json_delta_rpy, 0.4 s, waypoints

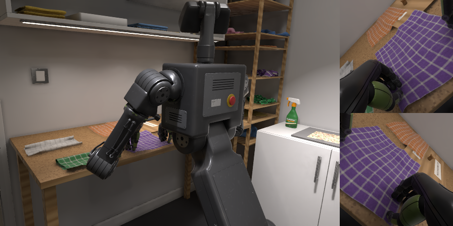R 388 -131 15, 0 0 -100, 98 17 0, 28, tips 15 22 124, 21 65 125, 4 65 125, -13 65 122, -28 69 110. L 391 71 13, 1 -1 -100, -98 18 -1, 5, tips 15 -40 122, 21 -59 124, 4 -61 124, -13 -63 122, -28 -65 109. Base. Camera -583 695 453, 73 -64 -22, -66 -75 3

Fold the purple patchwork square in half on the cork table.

{"right": {"position": {"x": -0.7, "y": 0.2, "z": -0.3}, "rotation": {"roll": -0.1, "pitch": -0.4, "yaw": 0.0}, "grip": 0.24, "thumb": {"thumb_x": -0.2, "thumb_y": -2.2, "thumb_z": 0.1}, "index": {"index_x": 0.0, "index_y": -8.5, "index_z": 0.2}, "middle": {"middle_x": 0.0, "middle_y": -8.2, "middle_z": 0.0}, "ring": {"ring_x": 0.0, "ring_y": -8.2, "ring_z": 0.0}, "little": {"little_x": -0.1, "little_y": -9.4, "little_z": 0.0}}, "left": {"position": {"x": -0.2, "y": 0.5, "z": -1.9}, "rotation": {"roll": 0.6, "pitch": 0.3, "yaw": 0.0}, "grip": 0.03, "thumb": {"thumb_x": -0.3, "thumb_y": -0.6, "thumb_z": 2.6}, "index": {"index_x": 0.0, "index_y": 1.9, "index_z": 2.2}, "middle": {"middle_x": -0.1, "middle_y": 4.4, "middle_z": 1.8}, "ring": {"ring_x": 0.0, "ring_y": 9.9, "ring_z": 0.1}, "little": {"little_x": 0.0, "little_y": 9.9, "little_z": 0.0}}, "base": {"forward": 0.0, "left": 0.6, "turn_left": 0.0}}
